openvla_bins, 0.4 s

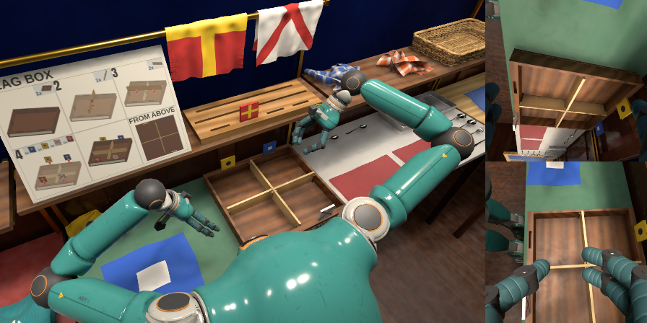R 189 -52 973, -53 73 44, -46 -68 57, 31, tips 0 -25 145, 12 24 147, -12 24 147. L -134 157 923, 35 35 87, -65 -58 49, 126, tips 0 75 145, 12 -74 147, -12 -74 147. Base. Camera 1795, 2 -70 -71

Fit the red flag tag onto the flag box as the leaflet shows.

98 86 98 131 127 129 64 128 128 128 128 128 128 128 128 128 128 128 128 128 128 128 255 128 128 128 128 128 128 128 128 128 128 128 128
